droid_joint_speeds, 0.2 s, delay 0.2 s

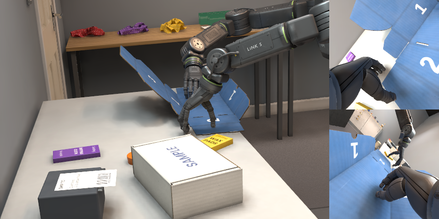R joints 81 33 -95 78 126 -41 -62, 573 -30 820, 11 23 -97, 8 97 24, 10, tips 15 26 106, 17 49 105, 3 49 105, -10 50 102, -23 51 92. L joints 103 43 -122 83 90 -42 26, 614 238 821, -13 4 -99, -95 29 14, 62, tips 12 -2 104, 18 -76 105, 3 -76 105, -11 -77 102, -23 -78 91. Torso joints 613. Base. Camera 829 1513 1270, -9 -95 -29, -99 11 -7

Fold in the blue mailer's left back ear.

[0.00, 0.00, 0.00, 0.00, 0.00, 0.00, 0.00, 0.84, -0.006, 0.007, 0.001, 0.000, 0.000, 0.000, 0.000, 0.000, 0.000, 0.000, 0.000, 0.000, 0.000, 0.000, 0.000, 0.00, 0.00, 0.00, 0.00, 0.00, 0.00, 0.00, 0.24, 0.000, 0.000, 0.000, 0.000, 0.000, 0.000, 0.000, 0.000, 0.000, 0.000, 0.000, 0.000, 0.000, 0.000, 0.000, 0.000, 0.000, 0.000, 0.00]
